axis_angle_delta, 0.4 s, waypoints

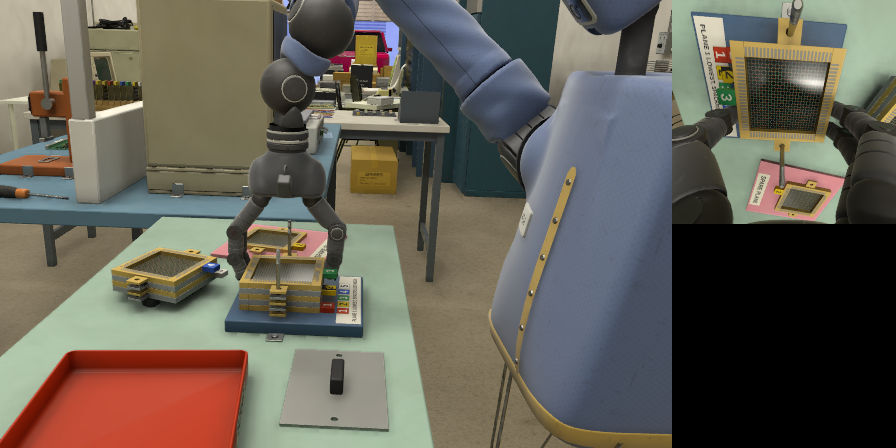R 521 -12 58, 0 0 -100, 100 -4 0, 109, tips 0 -67 176, 15 65 178, -15 65 178. Base. Camera 455 829 379, -1 -96 -29, -100 0 3

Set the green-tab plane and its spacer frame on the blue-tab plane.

position: 0.0 0.0 0.0; rotation: 0.92 0.02 0.39 0.1; gripper: 9.2; thumb: 0.0 3.3 -0.1; index: 0.0 -2.8 -0.1; middle: 0.0 -2.8 -0.1
base: 0.0 0.0 0.0
